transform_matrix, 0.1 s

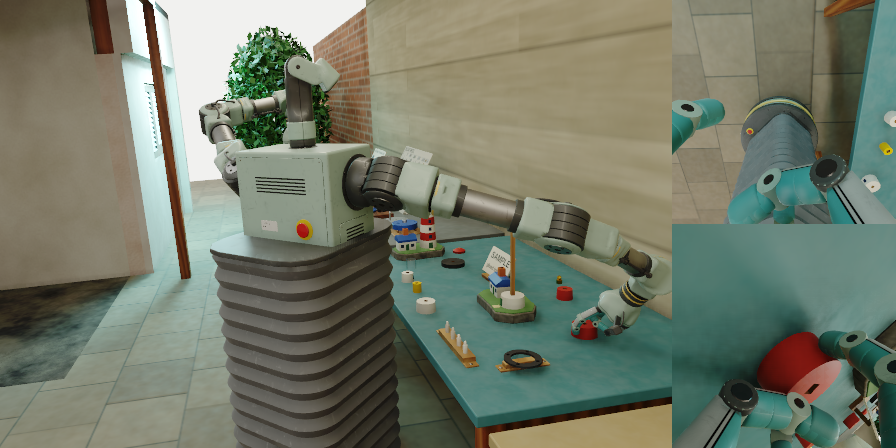R 411 -562 16, 22 57 -79, 29 73 62, 53, tips 0 27 108, 35 17 149, -35 17 149. L 474 400 386, -1 0 -100, 96 -28 -1, 76, tips 0 -26 104, 49 -27 147, -49 -28 146. Base. Camera -974 -830 643, 78 58 -23, 59 -81 -7
right matrix: -0.932 0.286 0.222 0.411 0.362 0.735 0.574 -0.562 0.001 0.615 -0.788 0.016; gripper: 0.053; thumb: 0.000 0.027 0.108; index: 0.035 0.017 0.149; middle: -0.035 0.017 0.149
left matrix: 0.282 0.959 -0.007 0.474 0.959 -0.282 0.000 0.400 -0.002 -0.006 -1.000 0.386; gripper: 0.076; thumb: 0.000 -0.026 0.104; index: 0.049 -0.027 0.147; middle: -0.049 -0.028 0.146
base: 0.000 0.000 0.000

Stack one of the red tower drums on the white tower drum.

right matrix: -0.932 0.286 0.222 0.413 0.362 0.736 0.572 -0.561 0.000 0.614 -0.789 0.068; gripper: 0.038; thumb: 0.000 0.027 0.107; index: 0.022 0.013 0.147; middle: -0.021 0.013 0.146
left matrix: 0.282 0.959 -0.006 0.474 0.959 -0.282 -0.001 0.400 -0.002 -0.006 -1.000 0.387; thumb: 0.000 -0.027 0.106
